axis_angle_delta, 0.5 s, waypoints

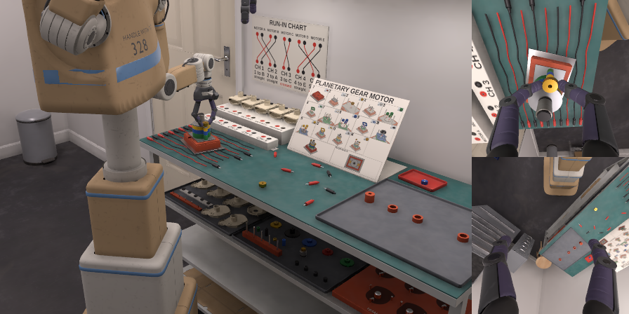R 385 -140 638, 0 0 -100, 0 100 0, 126, tips 0 -74 146, 0 74 147. L 127 563 117, 0 0 -100, -67 -74 0, 23, tips 0 20 145, 0 -20 146. Base. Camera 529 -1328 809, -14 91 -40, 99 14 -1

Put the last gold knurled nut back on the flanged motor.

right position: 0.0 0.0 0.0; rotation: 0.74 -0.68 -0.05 0.1
left position: 0.0 -0.1 2.0; gripper: 3.4; thumb: 0.0 0.6 0.0; index: 0.0 -0.5 0.0
base: 0.0 0.0 0.1
